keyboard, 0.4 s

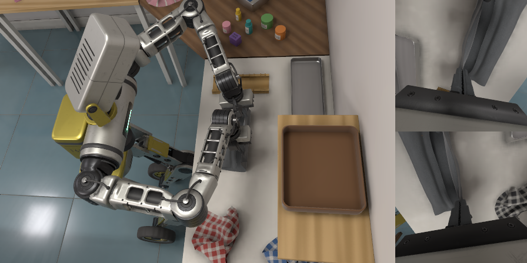R -45 1136 516, 20 98 -2, 97 -20 -10, 2. L -28 1136 655, 20 98 -2, -97 21 10, 2. Base. Camera 1222, -15 88 46, 98 17 0

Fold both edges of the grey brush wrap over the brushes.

R> a36 r13 w4 L> a35 r13 w3 x2
